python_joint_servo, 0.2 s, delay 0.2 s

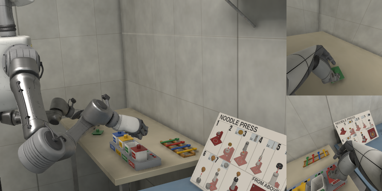R joints -6 58 -37 139 -10 -59 128, 479 -258 156, 45 58 -68, 76 -64 -5, 28, tips 14 20 134, 17 81 135, 7 47 80, -11 43 72. L joints -21 33 -24 125 -20 -49 112, 461 296 49, 53 -47 -70, -65 -76 2, 20, tips 14 -25 134, 17 -76 135, 6 -47 80, -10 -43 71. Torso joints 792. Base. Camera -57 -1558 612, 39 89 -21, 91 -41 -6
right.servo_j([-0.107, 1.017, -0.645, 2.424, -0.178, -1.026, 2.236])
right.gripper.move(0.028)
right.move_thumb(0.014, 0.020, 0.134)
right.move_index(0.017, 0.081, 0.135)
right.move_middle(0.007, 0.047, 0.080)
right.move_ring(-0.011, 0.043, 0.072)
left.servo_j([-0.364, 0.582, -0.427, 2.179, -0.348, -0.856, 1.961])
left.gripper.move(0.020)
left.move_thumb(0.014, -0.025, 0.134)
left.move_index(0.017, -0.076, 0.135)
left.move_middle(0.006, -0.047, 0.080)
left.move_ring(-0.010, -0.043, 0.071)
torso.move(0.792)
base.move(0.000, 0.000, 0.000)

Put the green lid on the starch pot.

right.servo_j([-0.108, 1.017, -0.645, 2.425, -0.179, -1.026, 2.236])
right.move_thumb(0.013, 0.019, 0.134)
right.move_index(0.016, 0.082, 0.135)
right.move_middle(0.007, 0.047, 0.081)
right.move_ring(-0.011, 0.043, 0.071)
left.servo_j([-0.360, 0.538, -0.428, 2.104, -0.382, -0.799, 1.961])
left.gripper.move(0.004)
left.move_thumb(0.016, -0.034, 0.134)
left.move_index(0.017, -0.065, 0.135)
